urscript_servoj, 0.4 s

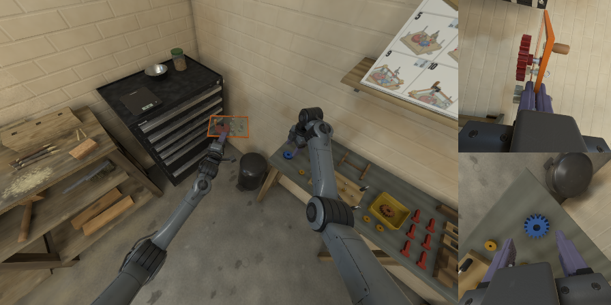R joints 52 5 9 50 -20 -103 -90, 679 -320 82, 0 -1 -100, 98 17 0, 64. L joints 27 4 -36 70 13 -5 108, 735 24 113, 95 -30 0, 0 0 100, 6. Torso joints 666. Base. Head 0 56. Camera 231 0 707, 56 0 -83, 0 -100 0
servoj([0.9100, 0.0919, 0.1571, 0.8671, -0.3516, -1.7908, -1.5703]) # right
rq_move(82) # right
servoj([0.4724, 0.0706, -0.6250, 1.2145, 0.2278, -0.0799, 1.8845]) # left
rq_move(239) # left
set_torso([0.666])
set_base([0.000, 0.000, 0.0000])
set_head([-0.0015, 0.9780])

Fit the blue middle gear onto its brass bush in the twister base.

servoj([0.9111, 0.0884, 0.1506, 0.8614, -0.3423, -1.7817, -1.5567]) # right
servoj([0.4733, 0.0689, -0.6251, 1.2086, 0.2319, -0.0635, 1.8848]) # left
rq_move(255) # left
set_base([0.000, 0.000, -0.0003])
